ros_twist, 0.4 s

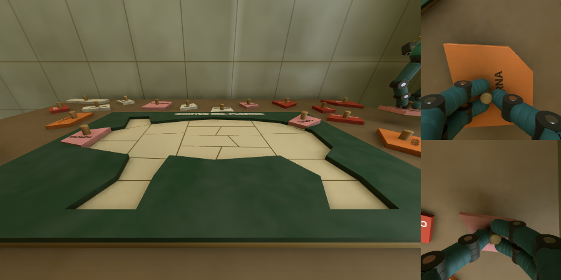R 547 -493 54, 0 0 -100, -13 -99 0, 2, tips 0 -9 145, 12 8 147, -12 11 147. L 354 407 53, 0 0 -100, -82 58 0, 1, tips 0 9 146, 12 -10 147, -12 -9 147. Base. Head 0 28. Camera 193 0 132, 88 0 -47, 0 -100 0

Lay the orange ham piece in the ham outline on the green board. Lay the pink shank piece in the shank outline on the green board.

right_twist: {linear: {x: -0.080, y: 0.146, z: 0.071}, angular: {x: 0.01, y: 0.01, z: 0.14}}
right_gripper: {position: 0.000}
right_thumb: {thumb_x: 0.000, thumb_y: 0.000, thumb_z: 0.000}
right_index: {index_x: 0.000, index_y: 0.000, index_z: 0.000}
right_middle: {middle_x: 0.000, middle_y: 0.000, middle_z: 0.000}
left_twist: {linear: {x: 0.029, y: -0.156, z: 0.075}, angular: {x: 0.00, y: -0.01, z: -0.38}}
left_gripper: {position: 0.000}
left_thumb: {thumb_x: 0.000, thumb_y: 0.000, thumb_z: 0.000}
left_index: {index_x: 0.000, index_y: 0.000, index_z: 0.000}
left_middle: {middle_x: 0.000, middle_y: 0.000, middle_z: 0.000}
cmd_vel: {linear: {x: 0.000, y: 0.000}, angular: {z: 0.000}}
head: {pan: 0.00, tilt: 0.00}
